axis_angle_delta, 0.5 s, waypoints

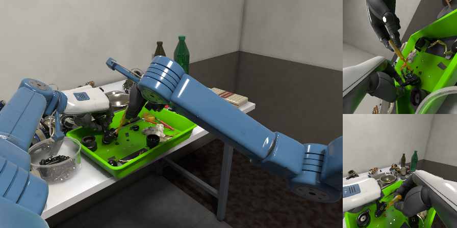R 833 -209 134, 54 16 -82, 51 -84 17, 0, tips 21 53 176, 33 80 178, 8 65 173, -14 61 80, -31 59 72. L 959 -167 51, 39 -38 -84, 19 93 -32, 0, tips 24 -53 176, 25 -80 177, 9 -64 89, -14 -61 79, -31 -59 73. Camera 205 203 492, 66 -61 -44, -68 -74 0

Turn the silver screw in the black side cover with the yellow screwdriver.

right position: 0.5 0.1 -0.4; rotation: -0.47 -0.11 0.88 21.7; thumb: 0.5 2.1 -0.7; index: -0.4 -2.0 -0.8; middle: 0.0 -0.1 -0.1; ring: -0.1 0.0 0.0; little: 0.1 0.0 0.0
left position: -0.1 0.0 -0.7; rotation: 0.93 0.36 -0.11 0.4; thumb: 0.4 -2.3 -0.8; index: 0.3 2.6 -1.1; middle: 0.0 0.0 0.0; ring: -0.1 0.0 0.0; little: 0.1 0.0 0.0
